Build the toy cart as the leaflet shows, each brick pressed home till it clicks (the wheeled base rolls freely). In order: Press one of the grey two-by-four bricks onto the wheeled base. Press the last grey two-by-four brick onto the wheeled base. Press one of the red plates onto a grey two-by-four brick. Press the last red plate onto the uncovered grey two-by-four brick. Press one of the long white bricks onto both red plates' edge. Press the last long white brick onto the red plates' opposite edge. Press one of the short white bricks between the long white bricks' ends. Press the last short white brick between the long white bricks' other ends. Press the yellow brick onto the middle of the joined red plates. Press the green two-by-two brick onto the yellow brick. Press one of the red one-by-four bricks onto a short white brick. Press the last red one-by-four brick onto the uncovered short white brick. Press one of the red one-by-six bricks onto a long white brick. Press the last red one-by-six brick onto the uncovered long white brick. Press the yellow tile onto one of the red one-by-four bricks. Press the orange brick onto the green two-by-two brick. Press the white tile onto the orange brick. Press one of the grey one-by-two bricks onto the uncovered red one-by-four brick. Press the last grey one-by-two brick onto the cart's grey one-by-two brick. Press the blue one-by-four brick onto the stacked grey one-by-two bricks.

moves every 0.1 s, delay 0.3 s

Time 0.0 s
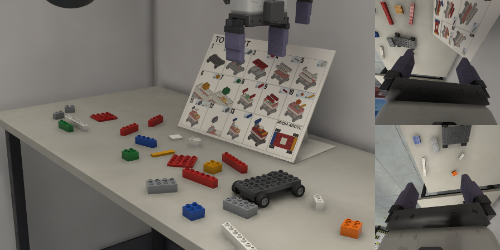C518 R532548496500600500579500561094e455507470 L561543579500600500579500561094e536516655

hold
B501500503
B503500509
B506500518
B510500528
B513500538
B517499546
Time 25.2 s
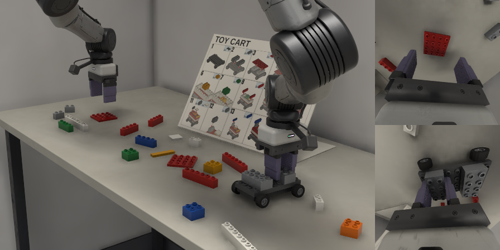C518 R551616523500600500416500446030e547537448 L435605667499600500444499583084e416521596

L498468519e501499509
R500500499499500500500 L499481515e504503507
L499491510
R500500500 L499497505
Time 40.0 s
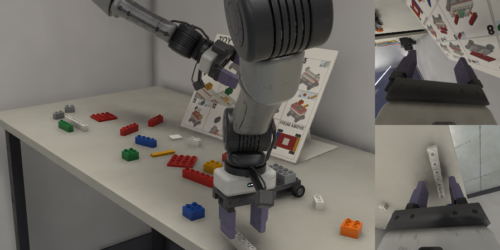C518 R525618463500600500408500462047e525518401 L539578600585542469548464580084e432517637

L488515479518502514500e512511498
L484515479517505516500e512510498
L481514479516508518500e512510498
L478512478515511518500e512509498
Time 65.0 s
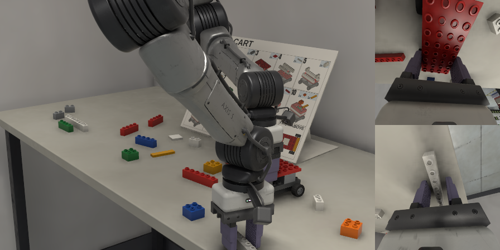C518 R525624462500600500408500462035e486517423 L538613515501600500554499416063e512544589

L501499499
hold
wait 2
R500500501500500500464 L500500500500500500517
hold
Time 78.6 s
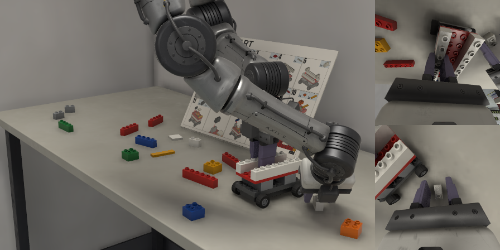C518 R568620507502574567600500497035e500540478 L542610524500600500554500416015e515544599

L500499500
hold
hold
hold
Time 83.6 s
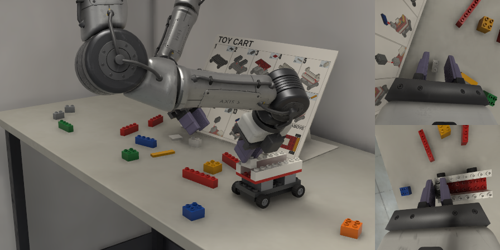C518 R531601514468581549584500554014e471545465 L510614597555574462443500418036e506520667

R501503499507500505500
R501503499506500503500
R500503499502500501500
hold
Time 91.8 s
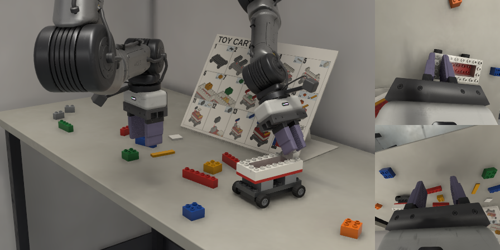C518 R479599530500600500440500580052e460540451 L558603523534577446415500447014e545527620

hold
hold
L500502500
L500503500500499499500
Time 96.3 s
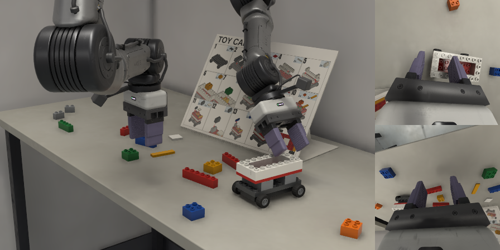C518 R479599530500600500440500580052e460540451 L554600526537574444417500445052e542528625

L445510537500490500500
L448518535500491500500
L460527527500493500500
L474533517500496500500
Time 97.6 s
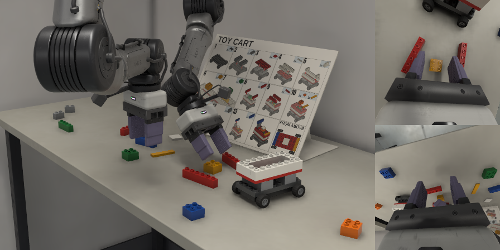C518 R479599530500600500440500580052e460540451 L519614551547574453430500429052e513537641

L500510500
L500509500
L500507500
hold
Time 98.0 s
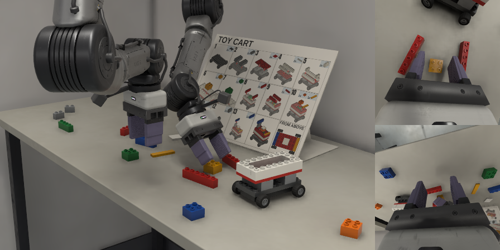C518 R479599530500600500440500580052e460540451 L519618551547574453430500429052e511538638

hold
hold
L500500500500500500460
L500500500500500500460
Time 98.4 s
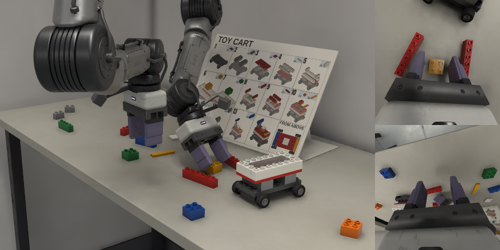C518 R479599530500600500440500580052e460540451 L519620551547574453430500429052e511539638

L500500500500500500460
hold
L500500500500500500460
L500500500500500500461
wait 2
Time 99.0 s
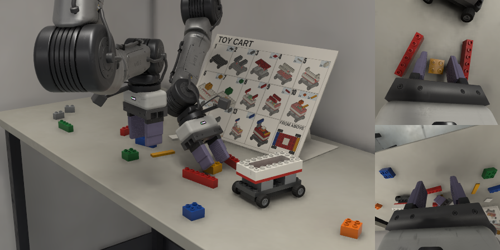C518 R479599530500600500440500580052e460540451 L519620551547574453430500429039e511539638

R499500504500498500500 L500497500
R497499511500496500500 L500491500
R495499518500490500500 L503481497501501500500
R493500523500482500500 L507471492501503501500
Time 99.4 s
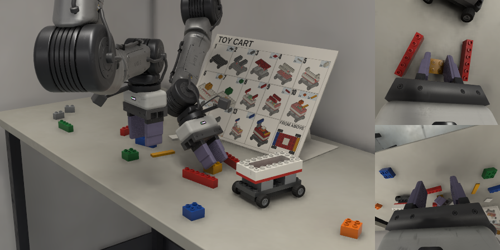C518 R479599530500600500440500580052e460540451 L519620551547574453430500429030e511539638

R494502524500476500500e519506519 L513467485501505501500
R494503525500474500500e522506520 L518469477502506502500
R493503524500473500500 L522473472502506502500
R492503524500473501500 L524476469502506502500
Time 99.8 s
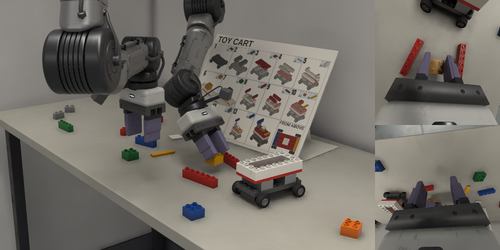C518 R476599538500600500425500567052e465543459 L521611548545575452428500431030e517536640

R493504525500473501500 L525481469502506502500
R493505525500473500500 L527484468502506502500
R493505524500473500500 L527487466502506502500
R493506523500473500500 L527491466502506501500
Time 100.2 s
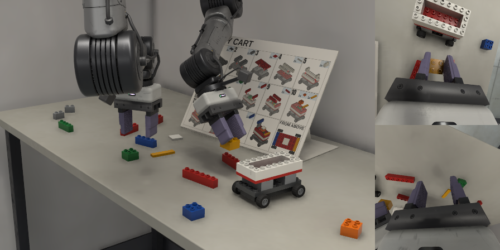C518 R473601549500600500405500531052e473545469 L530599536539578451422500438030e530534632

R493507523501473500500e519499527 L525497470502505501500
R493508524501474501500 L520505476
R493510524500473501500 L513510485
R492512522500473500500 L504512494
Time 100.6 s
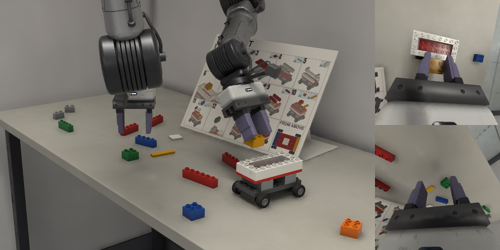C518 R470603558500600500400500495052e479546478 L541595523533580450417500444030e539531622

R493515521500477500500 L500509500
R495522519500482500500 L500504501500501500500
R496523514500489500500
R498518506500495500500 L500500500
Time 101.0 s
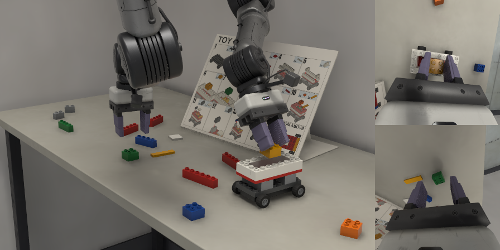C518 R467608569500600500412500452052e486545493 L547599516532581450416500446030e542531614

R499511500
hold
hold
hold
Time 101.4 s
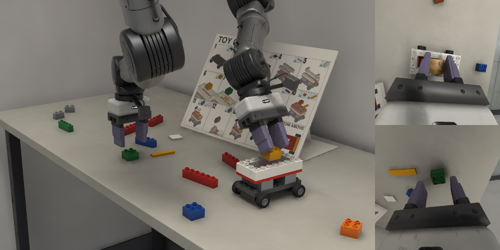C518 R466617574500600500420500440052e485545499 L547599516531581450415500447030e542531614

R500500500 L500504500500499500500
L500507500
L500506499
L501503498
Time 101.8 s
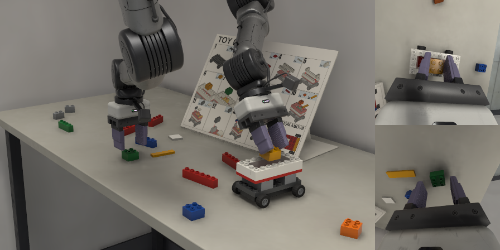C518 R466617574500600500420500440052e485545499 L547599516531581450415500447030e542531614

L501502499499500499500
L500502500498500498500
L499503501495500497500
L499503501492500496500
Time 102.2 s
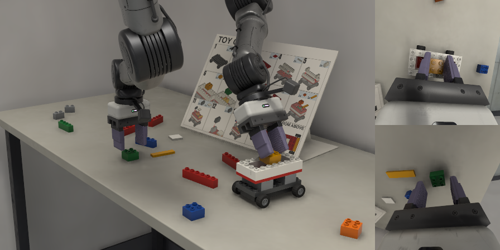C518 R466617574500600500420500440052e484545499 L547602516532581450416500446030e541532613

L500503502494500497500
L501503501498500498500
hold
L500501499
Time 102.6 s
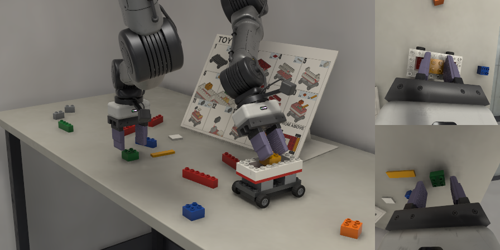C518 R466617574500600500420500440052e484545499 L546603516535576445416499446030e538533615

hold
L500500500
R500501500 L500500500
R500504500 L499502500
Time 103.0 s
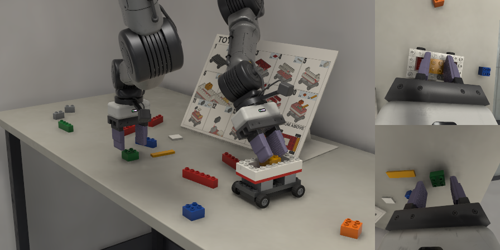C518 R466617574500600500420500440052e484545499 L547604516536574444416500446030e536534616

R499507500 L499503500
R499508500 L499504500
R500507500 L500505500
R500507500 L500507500
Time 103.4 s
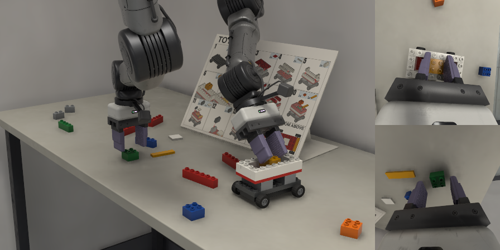C518 R466619574500600500420500440052e484545499 L546604516536574443416500446030e536534616

R500506500 L500509500
R499505500 L500509500
R499505499 L500506500
R500504500 L500504500
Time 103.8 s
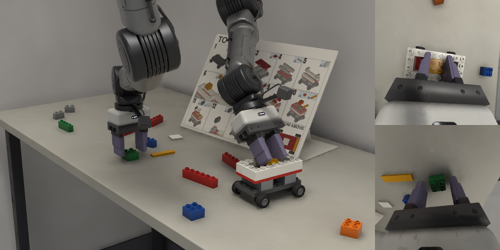C518 R465622574500600500420500440052e483545500 L546606516536574443416500446030e535535615

R500503500 L500501500
hold
L500500500
hold
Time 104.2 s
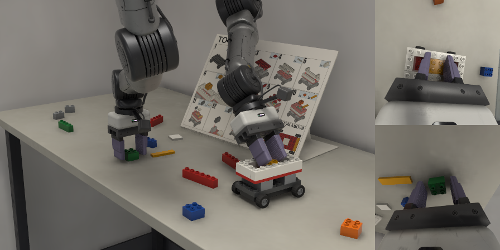C518 R466624574500600500420500440052e482545501 L546606516536574443416500446030e535535615

hold
hold
R500500500501500500460 L500500500500500500518
R500500500501500500460
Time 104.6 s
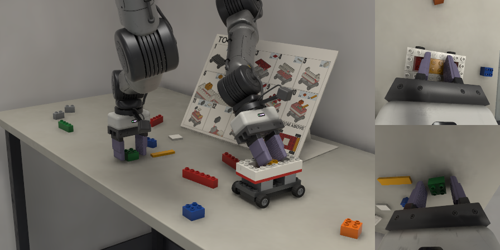C518 R465624574500600500420500440052e482545501 L546606516536574443416500446030e535535615

R500500499500500500460
hold
hold
R500500500500500500460
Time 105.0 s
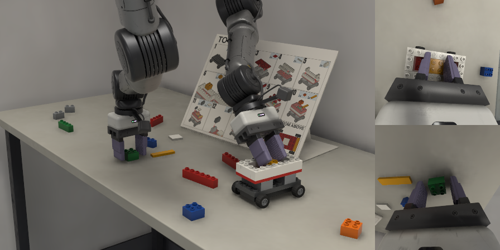C518 R465624574500600501420501440052e482545501 L546606516536574443416500446030e535535615

R500500500500500500463
hold
hold
hold
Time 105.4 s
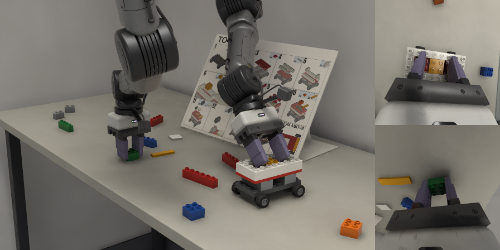C518 R465624574500600500420500440031e482545501 L546606516536574443416500446048e535535615

L500496501
L499487502
L494479512501496501500
L486475530503491502500
L478478545504485504500
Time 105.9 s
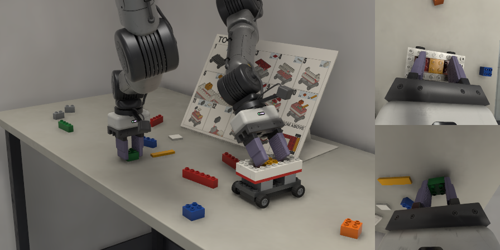C518 R465624574500600500420500440030e482545501 L546605516536574443416500446048e535535616

L476485553505478505500
L475492555506474506500
L474496555506473507500
L473498555506472508500
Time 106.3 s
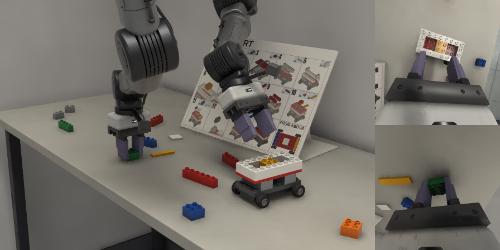C518 R465624574500600501420500440030e482545501 L540595531541578453426499433048e533533627

L473500556505472509500
L472502556504472509500
L472503555503472509500
R500495500 L472503554502472509500
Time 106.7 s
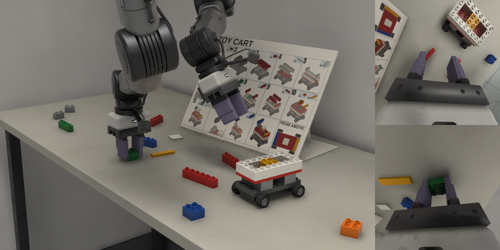C518 R465624574500600500420500440030e482545501 L528593554546586478459499409048e520534641

R501487500e507499497 L472504554501473510500
R508475496e515498489 L472506554500473510500
R519463488500501500500e523497477 L472507554499473509500
R531459478 L472507552498473509500
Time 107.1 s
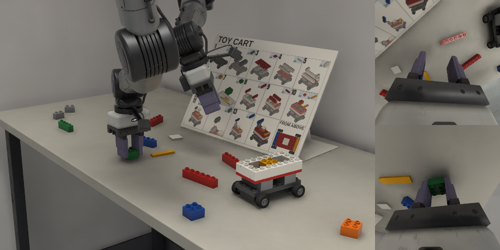C518 R465621574500600501420500440030e484545500 L514594581536593501504500400048e504528659

R540463471499501500500 L471507551496473509500
R547469468499501500500 L472509551496473508500
R550475467500502500500 L472510551495473508500
R551480465 L472511549494473508500
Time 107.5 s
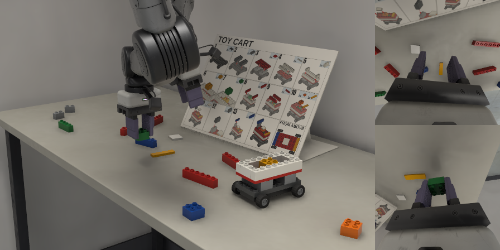C518 R477605565500600500419500441030e495542487 L502597604520598509544499410048e496516673

R552483464500501500500 L472513550494473507500
R553486464499502500500e527476464 L472516551494475506500
R553488464 L472519551494480504500
R553491463500502500500 L475523546496486503500
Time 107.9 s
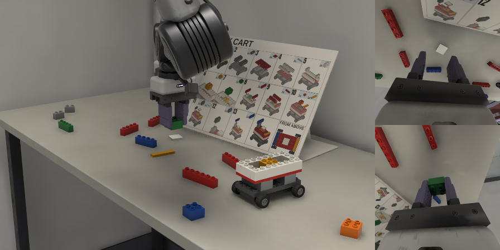C518 R496596553500600501418500443030e505537475 L491601624507600507573500431048e494505682

R553494463 L480526536498493502500
R553498462500501500500 L487525522
R553501464500501500500 L495520510
R547508468500501499500 L499512502500500500500
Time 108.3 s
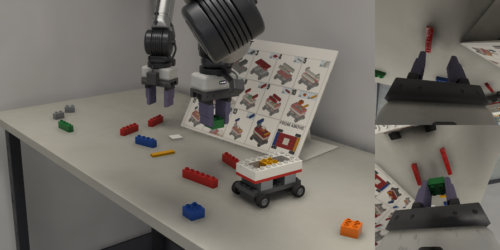C518 R519592537500600500416500445030e515527459 L480610644500600500588500453048e490495687

R538516474 L501505500
R523520484 L500501500
R510518493
R501512499
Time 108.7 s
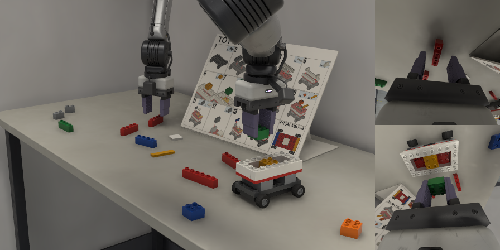C518 R540594522500600500416500446030e519518449 L478618648500600500589500454048e487499685

R499505500
hold
R500500500
hold
